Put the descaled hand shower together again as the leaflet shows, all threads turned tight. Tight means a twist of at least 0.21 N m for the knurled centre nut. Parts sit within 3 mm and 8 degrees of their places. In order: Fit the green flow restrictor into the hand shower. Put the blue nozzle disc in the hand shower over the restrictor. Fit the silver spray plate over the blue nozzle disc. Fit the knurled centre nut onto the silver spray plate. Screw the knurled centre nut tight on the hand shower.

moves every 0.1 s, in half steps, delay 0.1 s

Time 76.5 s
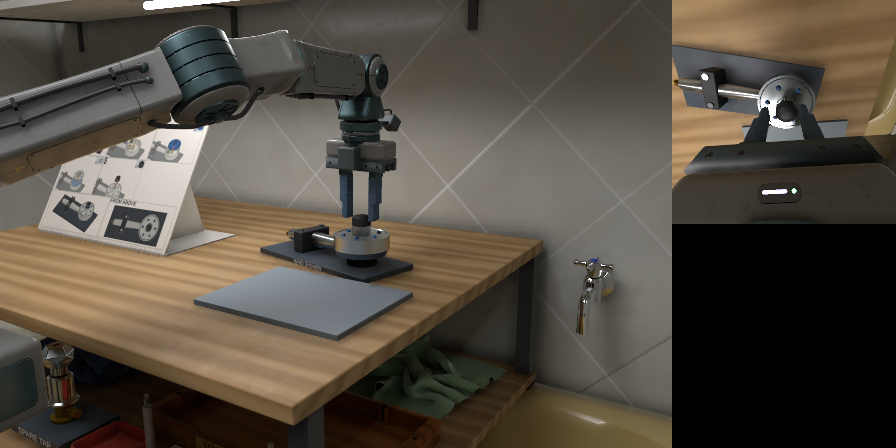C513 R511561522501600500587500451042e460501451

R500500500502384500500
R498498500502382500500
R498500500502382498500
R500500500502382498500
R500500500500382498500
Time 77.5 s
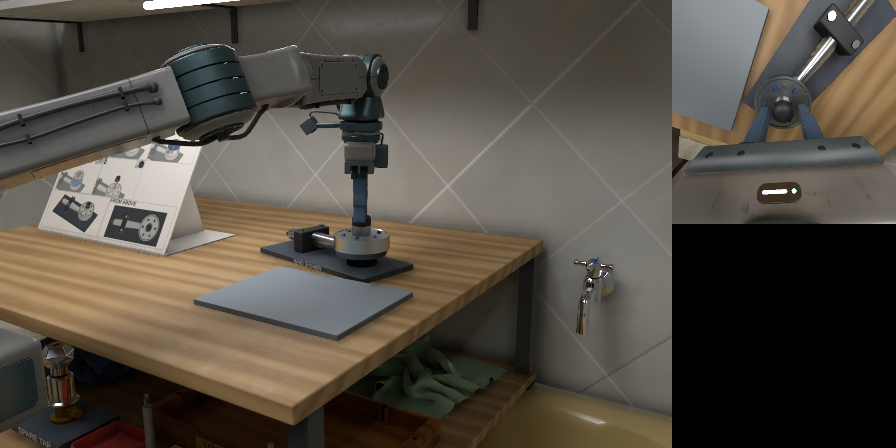C513 R510561522500600500493500600040e462506449

R500498500500470500500
hold
hold
R500498504500522500500
R500498504500554500500
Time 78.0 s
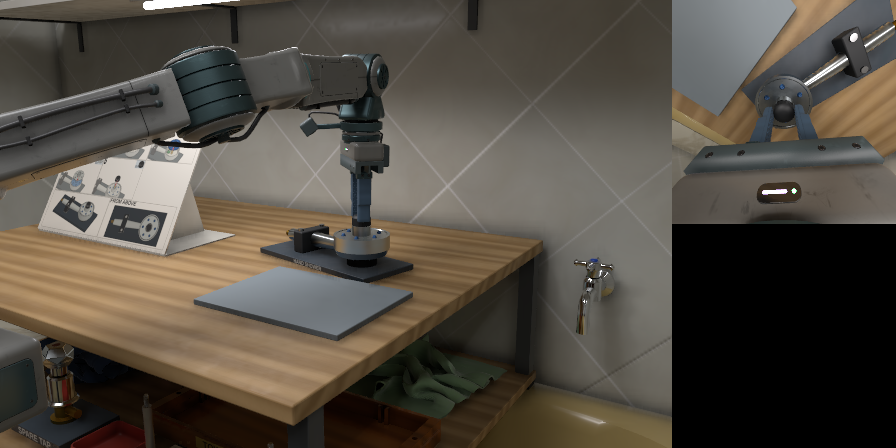C513 R511561522500600500485500599031e462507449

R500500504500584500500
R500500504500606500500
R500500502498618500500
R500500502498620502500
R498500502498620502500
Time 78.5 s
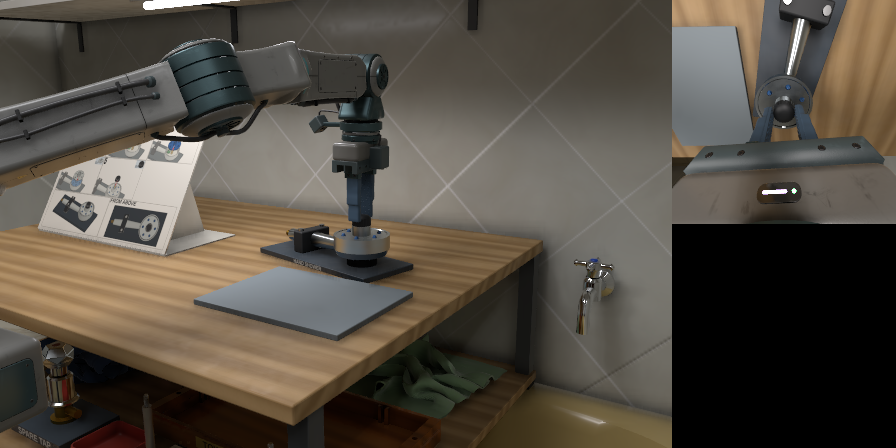C513 R511561522501600500560500580031e462505449

R498498502498620502500
R498498502498618502500
R498500502498618502500
R496500502498618502500e498498502
R496500502498618502500
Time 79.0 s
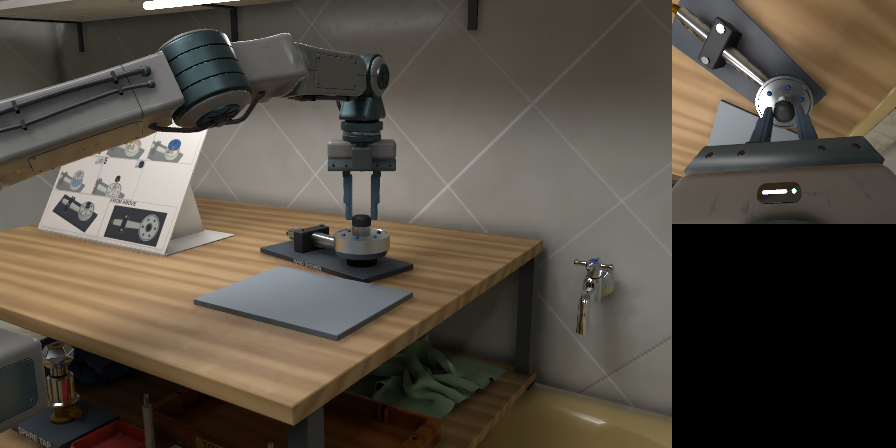C513 R511561522501600500597499475031e460502450

R496500502498618502500
R494500502498620502500
R494500502498610502500
R494500502498596502500
R494498502500566502500
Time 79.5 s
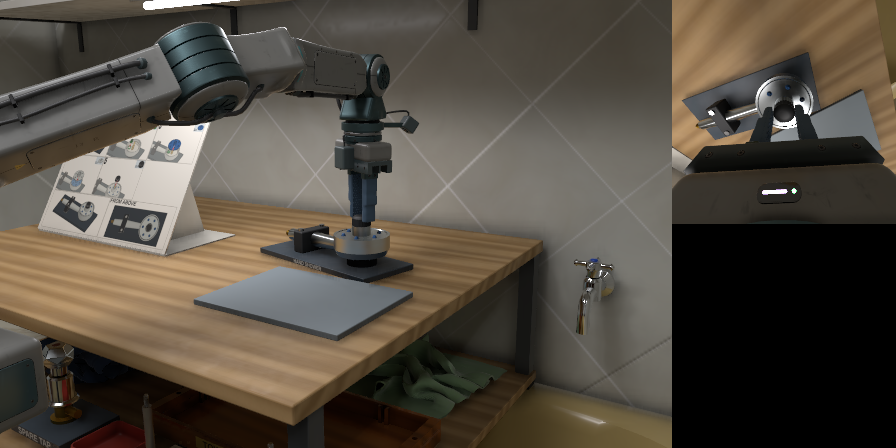C513 R511561522501600500538500408031e459501451

hold
R494498504500506500500
hold
hold
R494498504502502502490
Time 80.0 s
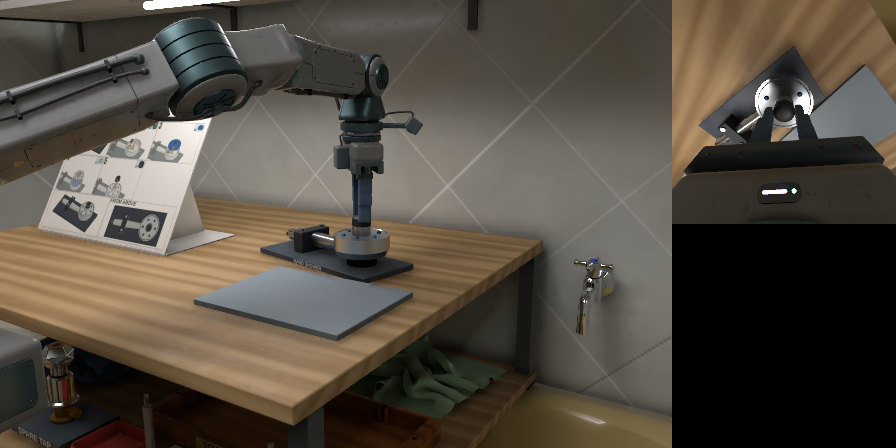C513 R511561522501600500518500402031e459499451

R494498504502520502500
R494498504500542502500
R494498504500562502500
R494498504500572502500
R494500506500578502500
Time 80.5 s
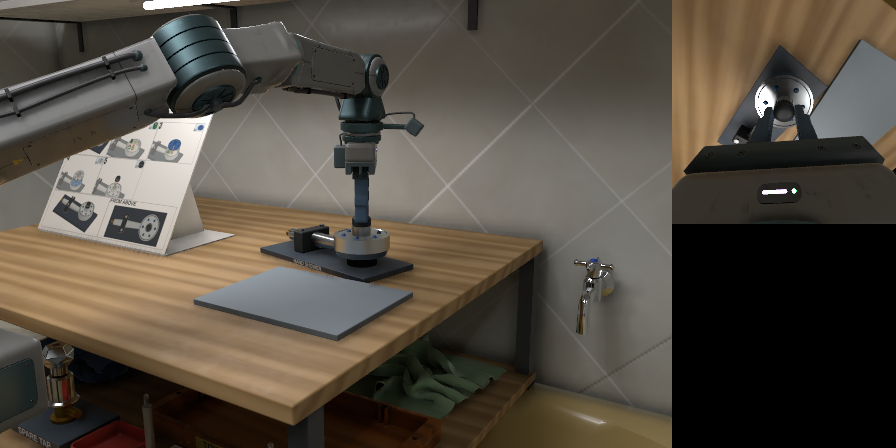C513 R511561522501600500483500401030e459499451

R494500506500578502500
R494500506500578502500
R494500506500576502500
R494500506500560502500
R500500500500486500500
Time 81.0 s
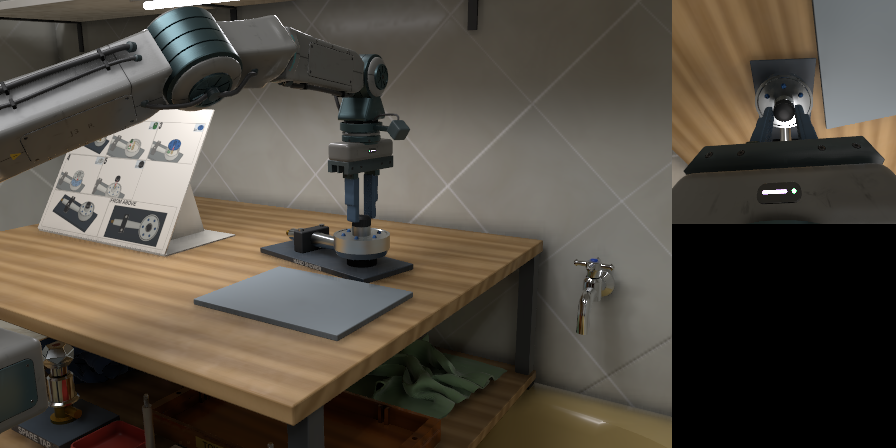C513 R511561522501600500423501437031e457496452

hold
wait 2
R502500498
R502500498500500500500
R502500498500510500500
R502500498500522500500
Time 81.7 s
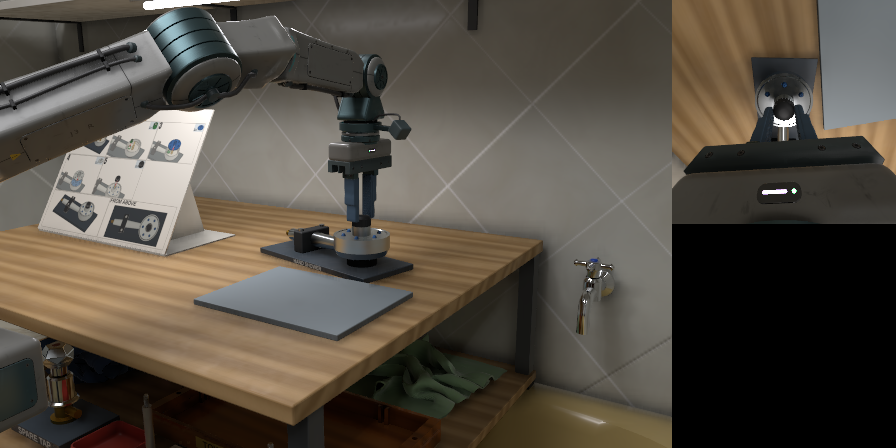C513 R511561522501600500433501426030e457497452

R502500498500530500500
R502500498500530500500
hold
R500500500
hold
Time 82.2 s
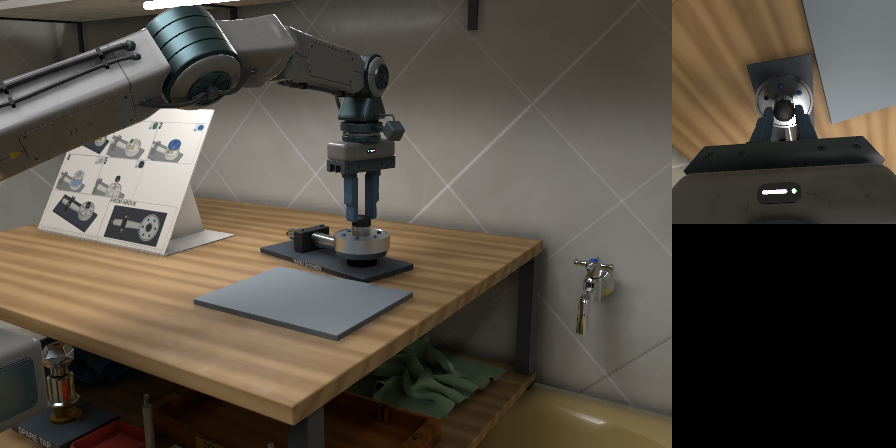C513 R511561522501600501421501439030e457496452

hold
R500500500500504500520
hold
hold
hold
R498494502
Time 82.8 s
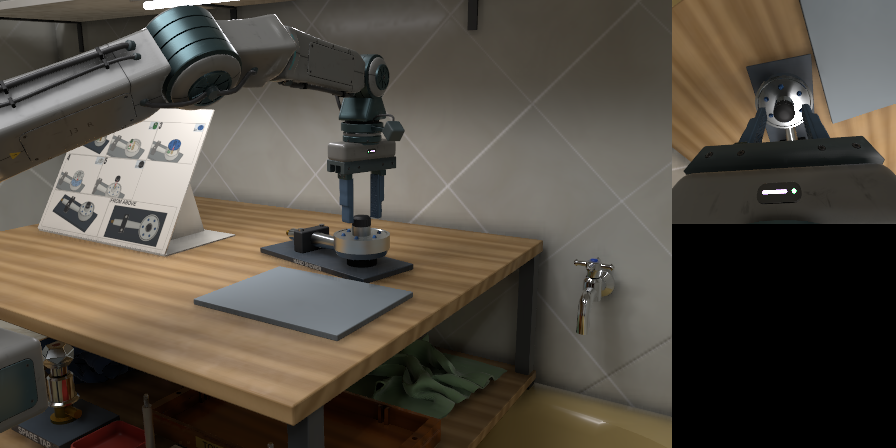C513 R511561521501600501420501441050e457496452

R500476502
R498458500500500498500
R494446496502500494500
R489444491509500489504
R481444485517500477500
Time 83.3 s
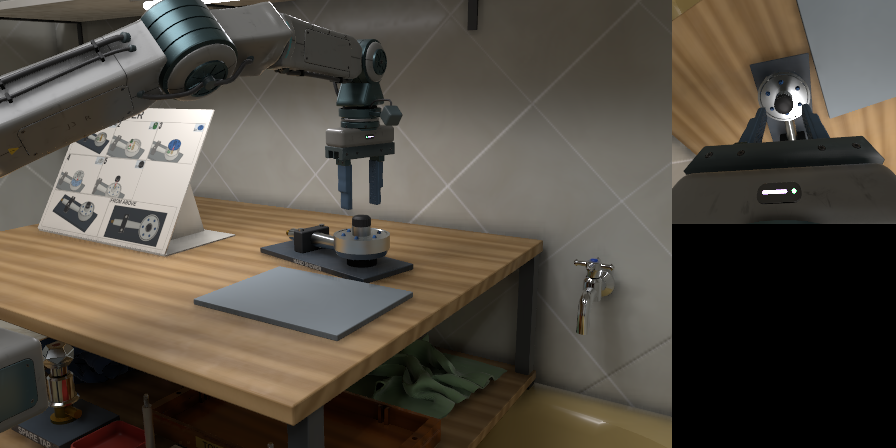C513 R511554522503600501419503441050e456492451

R473446478524500467504
R468448474528500466500
R465454476526500468500
R471464478522500471500
R477470485517500477500
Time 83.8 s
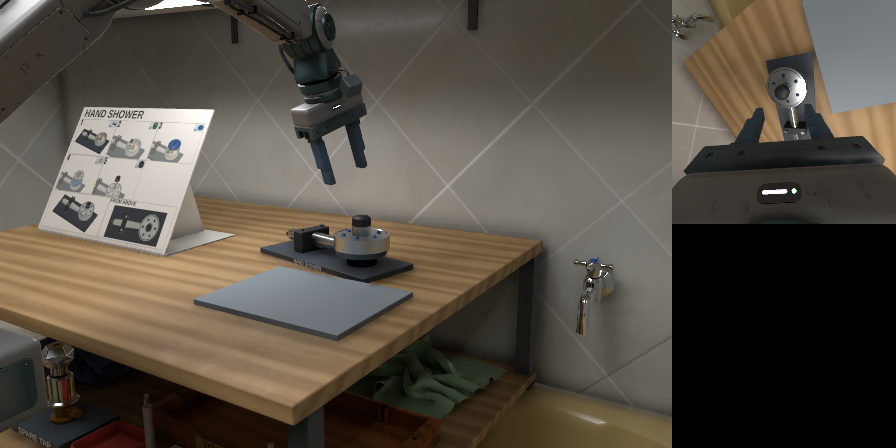C513 R503539516531592523426539445058e443463427

R485478489513500485500
R491486491509500491503
hold
R498498500
R500500500500500500500
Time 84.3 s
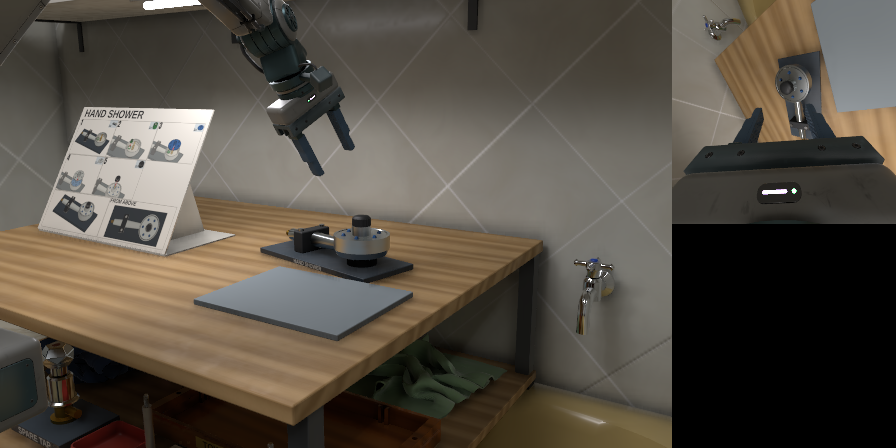C513 R500535513541586530431551449061e436456423

hold
hold
hold
hold
hold
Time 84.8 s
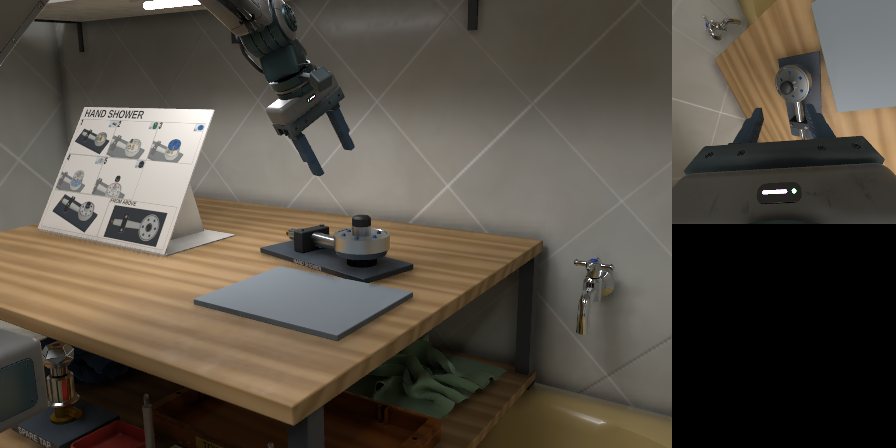C513 R500535513541586530431551449061e436456423

hold
hold
hold
hold
hold
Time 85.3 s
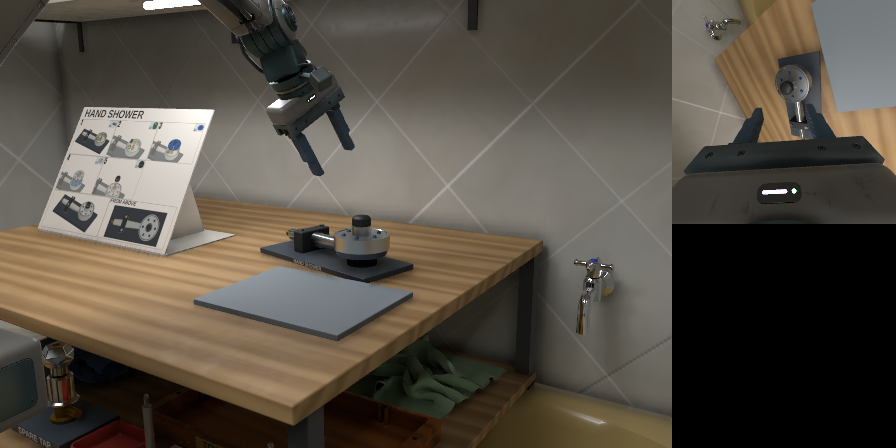C513 R500535513541586530431551449061e436456423

done
